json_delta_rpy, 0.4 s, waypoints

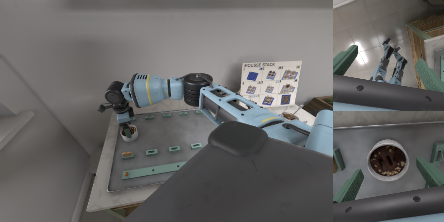R 575 -149 75, 0 1 -100, 94 -35 0, 100. L 303 332 335, -1 0 -100, 49 -87 -1, 110. Base. Head -39 42. Camera 148 -53 539, 57 -47 -67, -64 -77 0

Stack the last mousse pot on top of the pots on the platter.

{"right": {"position": {"x": -1.4, "y": 1.2, "z": -36.1}, "rotation": {"roll": -0.4, "pitch": 0.3, "yaw": 0.5}}, "left": {"position": {"x": 0.3, "y": 0.1, "z": -0.3}}}
